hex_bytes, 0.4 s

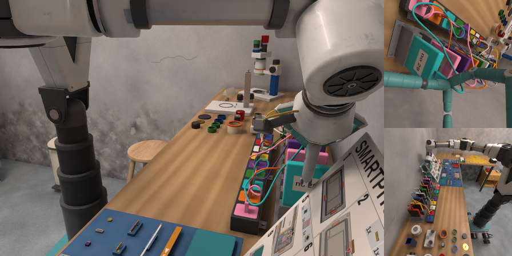R 213 231 477, 24 69 68, 32 -72 62, 0, tips 0 -3 162, 6 2 168, -7 3 167. Base. Camera 409, 0 36 93, 100 1 0

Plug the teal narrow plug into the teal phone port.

7FA7A383482C7FD7FDEA68008008007F47F77FC800800800800800800
